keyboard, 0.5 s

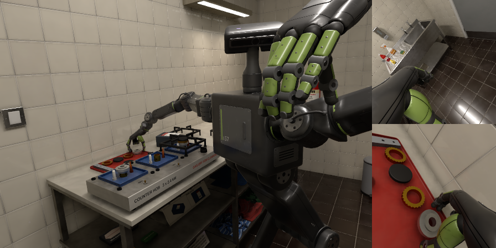R -334 460 1457, 0 100 0, -99 0 13, 71, tips 14 3 124, 24 90 125, 7 89 125, -10 40 66, -21 39 59. L 146 48 312, 0 100 0, 89 0 46, 96, tips 15 12 123, 21 -106 124, 4 -106 125, -13 -107 122, -28 -104 102. Base. Camera 1350, -1 21 98, 100 6 0

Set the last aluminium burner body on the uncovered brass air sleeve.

R> f2 x10 thumb 1 5 0 index 0 -6 0 middle 0 -5 0
